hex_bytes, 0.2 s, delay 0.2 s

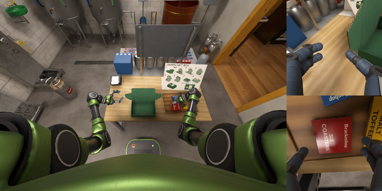R 343 885 391, 0 100 0, 100 0 3, 108, tips 0 -63 146, 12 62 147, -12 62 147. L -216 774 446, 64 41 65, 56 34 -76, 46, tips 0 32 146, 12 -31 147, -12 -31 146. Base. Camera 947, 0 87 50, 100 0 0

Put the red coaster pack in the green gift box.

80D7ED8A38008008002518008008008008008008008008008018027FC800800800A32800800800800800800800800800800800800
